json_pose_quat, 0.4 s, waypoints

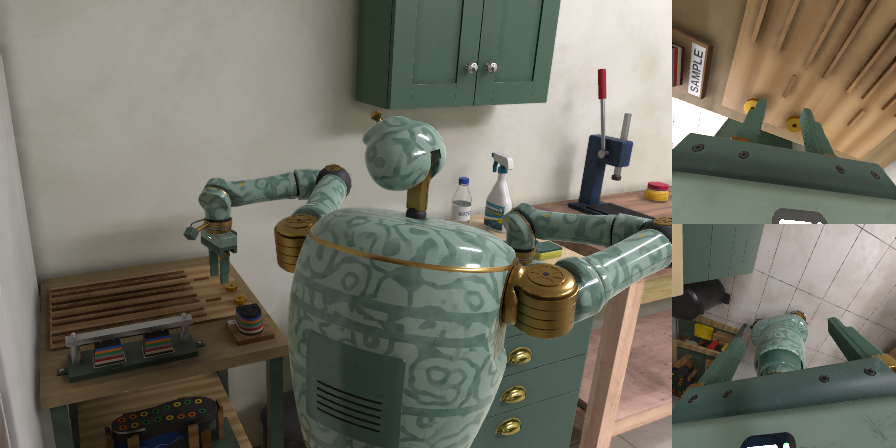R 432 -129 936, 0 0 -100, 0 -100 0, 110. L 202 559 939, -3 0 -100, 39 92 -1, 45. Base. Camera -859 -369 1564, 83 46 -33, 49 -87 2
{"right": {"position": [0.432, -0.129, 0.936], "rotation": [0.000, 1.000, 0.000, 0.000], "gripper": 0.110}, "left": {"position": [0.202, 0.559, 0.939], "rotation": [0.013, -0.199, -0.980, 0.002], "gripper": 0.045}, "base": [0.000, 0.000, 0.000]}

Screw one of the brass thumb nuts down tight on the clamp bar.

{"left": {"position": [0.258, 0.567, 0.927], "rotation": [0.005, -0.179, -0.984, -0.001]}}
